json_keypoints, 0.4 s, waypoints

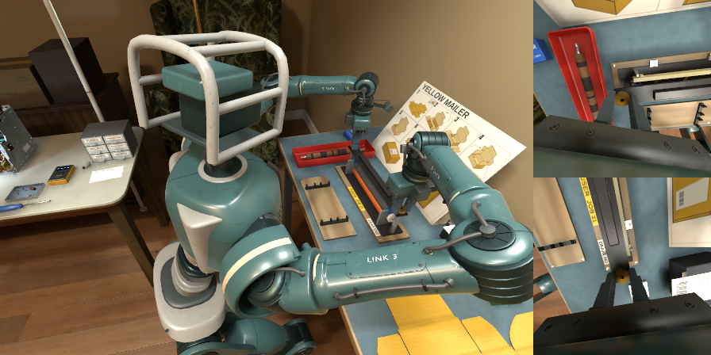R 459 -115 120, 6 6 -100, 98 -18 5, 25. L 521 183 120, 0 0 -100, -52 -85 0, 25. Base. Camera -46 -460 679, 26 71 -66, 93 -37 -3
{"right": {"points": [451.6, -122.0, 239.6, 437.1, -111.4, 118.9, 480.9, -119.4, 121.1]}, "left": {"points": [521.0, 183.3, 240.2, 509.5, 163.7, 120.3, 532.9, 201.9, 120.1]}, "base": [0.0, 0.0, 0.000]}

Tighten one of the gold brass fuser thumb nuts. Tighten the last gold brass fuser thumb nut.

{"right": {"points": [451.0, -121.2, 241.6, 428.9, -118.9, 120.0, 487.7, -110.3, 124.0]}, "left": {"points": [520.9, 183.3, 240.2, 515.2, 156.1, 120.3, 527.2, 209.6, 120.1]}}
